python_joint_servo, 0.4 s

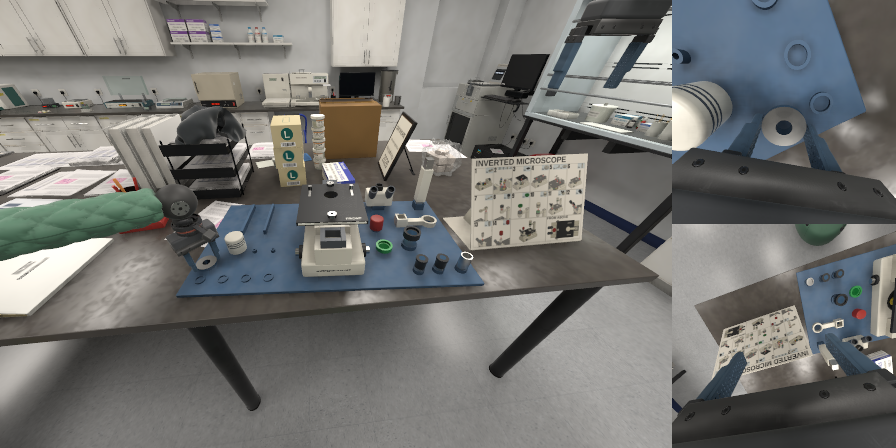R joints -14 128 27 93 127 -95 19, 678 -527 1377, 0 0 -100, 0 100 0, 110. L joints 93 71 -101 121 87 -82 98, 634 380 922, 0 0 -100, -73 68 0, 57. Torso joints 645. Base. Head -1 36. Camera 147 -2 1419, 80 -2 -60, -3 -100 0
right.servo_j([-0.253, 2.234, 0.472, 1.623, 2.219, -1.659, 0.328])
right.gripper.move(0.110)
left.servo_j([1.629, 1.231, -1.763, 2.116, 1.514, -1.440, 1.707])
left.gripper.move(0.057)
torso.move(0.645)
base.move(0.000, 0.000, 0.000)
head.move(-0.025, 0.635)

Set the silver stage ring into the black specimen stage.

right.servo_j([-0.253, 2.233, 0.472, 1.624, 2.218, -1.658, 0.328])
left.servo_j([1.662, 1.217, -1.738, 2.119, 1.553, -1.482, 1.720])
left.gripper.move(0.047)
